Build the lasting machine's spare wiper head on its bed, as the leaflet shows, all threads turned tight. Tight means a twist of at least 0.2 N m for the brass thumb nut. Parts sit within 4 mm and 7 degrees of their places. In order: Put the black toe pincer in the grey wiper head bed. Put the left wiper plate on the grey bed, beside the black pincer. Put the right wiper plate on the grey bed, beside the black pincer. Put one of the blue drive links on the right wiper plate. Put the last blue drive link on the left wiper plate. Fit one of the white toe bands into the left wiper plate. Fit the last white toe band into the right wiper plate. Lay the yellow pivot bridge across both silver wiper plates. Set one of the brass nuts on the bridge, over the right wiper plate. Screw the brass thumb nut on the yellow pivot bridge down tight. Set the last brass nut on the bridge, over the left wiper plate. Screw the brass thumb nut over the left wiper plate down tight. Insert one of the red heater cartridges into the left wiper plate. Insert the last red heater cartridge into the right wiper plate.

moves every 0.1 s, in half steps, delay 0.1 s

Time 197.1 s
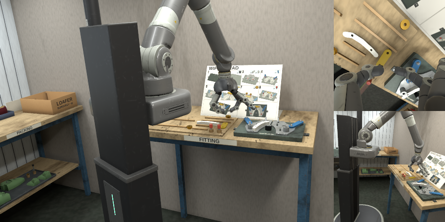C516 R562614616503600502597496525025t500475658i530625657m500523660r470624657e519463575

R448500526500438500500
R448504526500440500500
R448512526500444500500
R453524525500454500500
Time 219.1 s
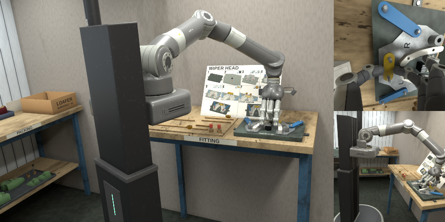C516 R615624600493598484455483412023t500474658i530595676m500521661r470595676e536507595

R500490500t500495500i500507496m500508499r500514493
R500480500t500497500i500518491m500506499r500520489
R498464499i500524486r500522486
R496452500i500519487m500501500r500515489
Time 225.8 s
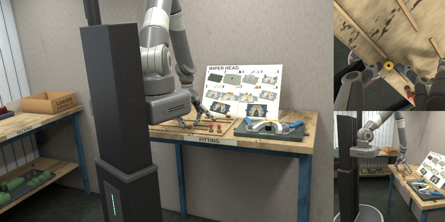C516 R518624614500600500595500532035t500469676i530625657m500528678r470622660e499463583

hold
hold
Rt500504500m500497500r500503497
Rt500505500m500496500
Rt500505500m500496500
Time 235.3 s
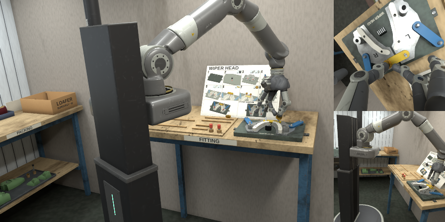C516 R621613597498599486451511587008t500487675i530606670m500519676r470606670e559486558

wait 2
R501502503
R500500504
R500500504
R500502504
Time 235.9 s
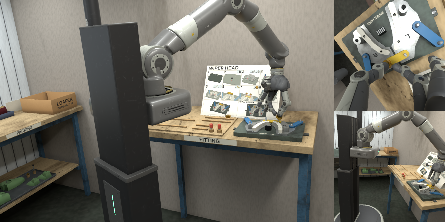C516 R621613598498599486451511587009t500487675i530606670m500519676r470606670e559486559

R498502506
hold
R498500503
Rt500501499
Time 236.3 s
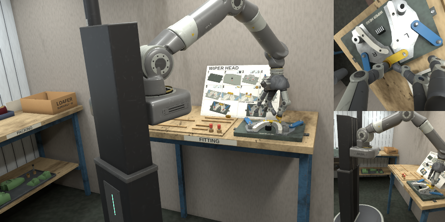C516 R621613599498599486451511587009t500486675i530606670m500519676r470606670e559487559

hold
Rm500500501
hold
hold
R501500498504500500500t500485501i500518487m500506501r500518487
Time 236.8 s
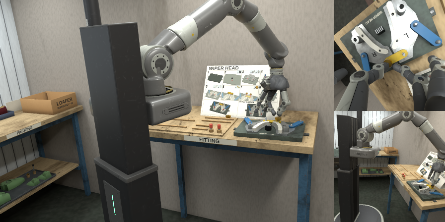C516 R621613599498599486451511587009t500487674i530606670m500519677r470606670e559487559

R500500496507500500500
R502502494508500498500t500488501m500505501
R502502494508502498500i500505495r500506495
R502502494510502499500i500502498r500502498
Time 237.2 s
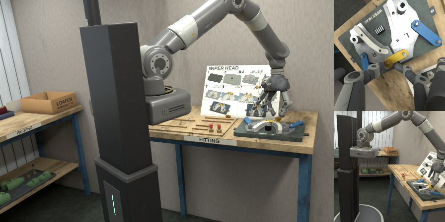C516 R621613598499600492452506587028t500474676i530623658m500525678r470624658e559485555

R502502494510500499500
R503502492509500496500
R500502496508500498500
R499506497506500499500
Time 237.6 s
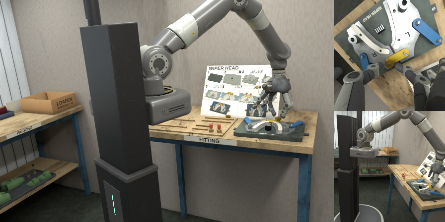C516 R621614597500600499452501588028t500473676i530625657m500525678r470624657e560483551

R501512498
R501516498
R502514501
R514512511
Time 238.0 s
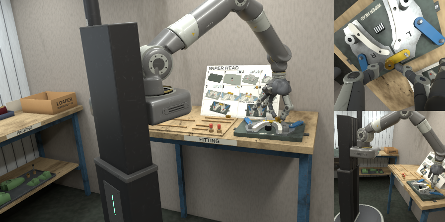C516 R622617597500600500452500588028t500473676i530625657m500525678r470624657e561484551

R524508525
R510504533
R491502530
R478498505
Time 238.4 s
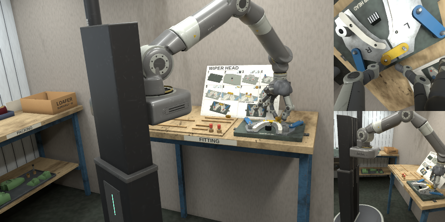C516 R624618603500600500452500588030t500471676i530625657m500525678r470624657e562488554

R469500485
R457502482
R453500484t500506499
R477500462t500509498
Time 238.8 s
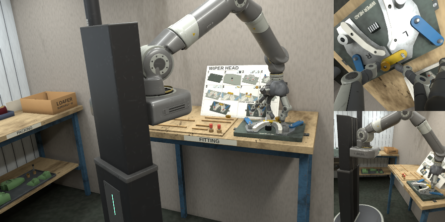C516 R618618598501600500452501588035t500466677i530625657m500525678r470624657e560483552

R510500440t500511498
R528500456t500506499
R528500497t500501500
R529500521t500498501
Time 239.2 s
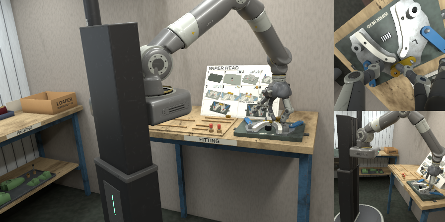C516 R620618591500600500452500587030t500475675i530625657m500529679r470624657e562483548

R541500521t500498500m500496499
R543502511t500498500m500492498
R535500508m500489498
R500500533m500488498
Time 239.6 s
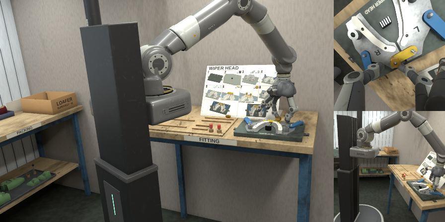C516 R628618595500600500452500588032t500473676i530625657m500529679r470624657e564488550

R465500558500500500500m500491498
R456500536m500499500
R464498493m500503500
R458500480m500504501
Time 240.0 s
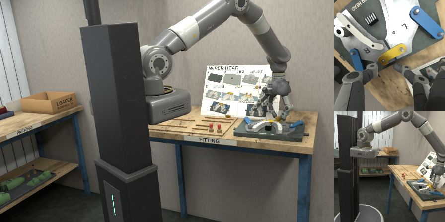C516 R622618601501600500451501587031t500468677i530625657m500522677r470624657e561486553

R454500483t500506499
R478500464t500508498
R510500440t500510498
R530500457t500505499
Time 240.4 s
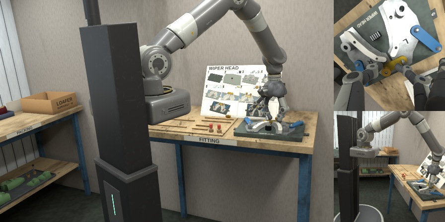C516 R618618592501600500452500588028t500473676i530625657m500525678r470625657e560481548

R530500498t500501500
R531500522t500498501
R541500521m500496499
R544502509m500492498
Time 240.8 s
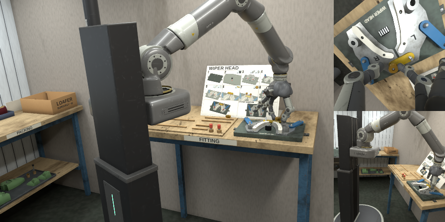C516 R624618595500600500451500587035t500474676i530625657m500532680r470624657e563486549

R535500508t500499500m500490498
R499500535m500488497
R465500558m500490498
R456500536m500499500
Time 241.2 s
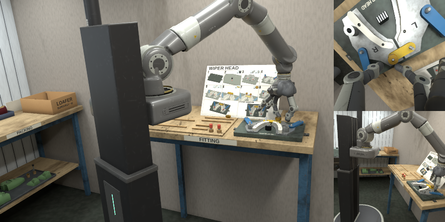C516 R624618601500600500452500588026t500473676i530625657m500522677r470624657e563489553

R465500495m500503501
R458502480t500504499
R454500483t500507498
R478500464t500509498
